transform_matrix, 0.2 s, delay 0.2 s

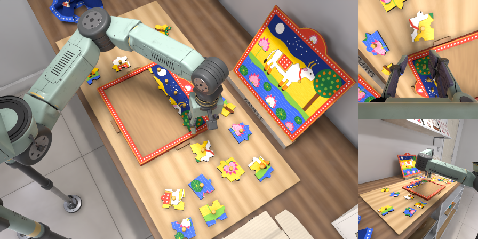R 694 -150 900, 0 0 -100, -94 34 0, 50. Base. Camera 406 -505 1764, 24 41 -88, 87 -50 0
matrix: -0.337 -0.941 -0.003 0.694 -0.941 0.337 0.002 -0.150 -0.001 0.004 -1.000 0.900; gripper: 0.050
base: 0.000 0.000 0.000

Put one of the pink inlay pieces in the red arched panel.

matrix: -0.338 -0.941 -0.001 0.702 -0.941 0.338 0.002 -0.265 -0.001 0.002 -1.000 0.900
